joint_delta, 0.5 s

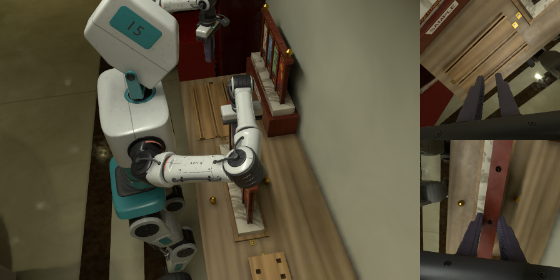R joints 119 36 -98 113 -65 90 -7, 372 -119 1071, 0 0 -100, 99 -12 0, 28. L joints 128 67 -104 108 -69 106 2, 385 340 1112, 0 1 -100, -65 -76 0, 22. Torso joints 375. Base. Camera 105 -889 2029, 13 64 -76, 96 -26 -6

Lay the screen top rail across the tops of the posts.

R492501495506490492503472 B500500500
